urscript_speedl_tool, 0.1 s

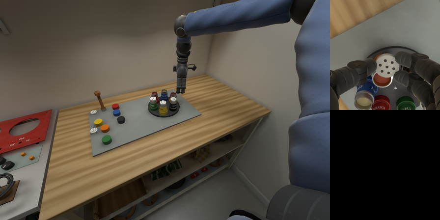R 97 439 740, -1 100 0, -4 0 -100, 25, tips 0 -24 176, 15 24 177, -15 24 177. Base. Camera 1434, 0 64 77, 100 0 0

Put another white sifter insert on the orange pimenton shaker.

speedl(in_tool([-0.117, -0.020, 0.022, 0.00, 0.00, 0.00]), a=5)
rq_move(238)
set_thumb([0.000, 0.000, 0.000])
set_index([0.000, 0.000, 0.000])
set_middle([0.000, 0.000, 0.000])
set_base([0.000, 0.000, 0.00])
